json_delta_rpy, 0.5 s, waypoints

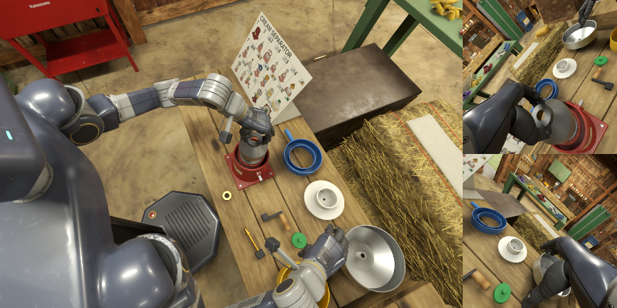R 423 -401 215, 25 0 -97, 97 0 25, 96, tips 15 -12 123, 21 106 124, 4 106 125, -13 107 122, -28 104 102. L 476 -56 260, 0 0 -100, -77 64 0, 41, tips 15 -17 124, 24 -72 125, 7 -74 125, -10 -43 56, -22 -42 51. Base. Camera 229 -263 864, 23 32 -92, 80 -60 -1

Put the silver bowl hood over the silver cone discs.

{"right": {"position": {"x": -0.1, "y": 0.1, "z": 0.1}}, "left": {"position": {"x": -1.0, "y": 0.4, "z": -10.3}, "rotation": {"roll": 0.1, "pitch": 0.0, "yaw": 0.1}, "grip": 0.27, "thumb": {"thumb_x": 1.0, "thumb_y": -19.9, "thumb_z": -3.9}, "index": {"index_x": -1.4, "index_y": 10.1, "index_z": -2.3}, "middle": {"middle_x": -0.3, "middle_y": 9.7, "middle_z": -2.8}, "ring": {"ring_x": -0.4, "ring_y": 0.5, "ring_z": 0.5}, "little": {"little_x": 0.7, "little_y": 0.9, "little_z": 0.6}}}
